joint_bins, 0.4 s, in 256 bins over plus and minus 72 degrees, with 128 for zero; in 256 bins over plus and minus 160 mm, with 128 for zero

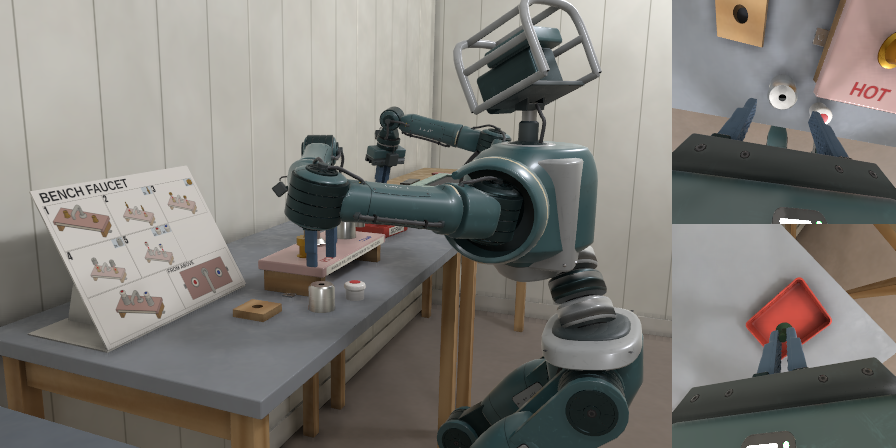R joints 109 64 -96 69 -96 92 -140, 534 -523 149, 22 -15 -97, -59 -81 -1, 9. L joints 102 49 -87 117 -77 97 -112, 388 181 109, -1 0 -100, -2 -100 0, 72. Torso joints 257. Base. Camera -166 1305 434, 41 -89 -20, -91 -42 0

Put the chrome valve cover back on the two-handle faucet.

128 128 128 128 128 128 128 1 124 129 126 130 123 124 128 167 128 128 128 128
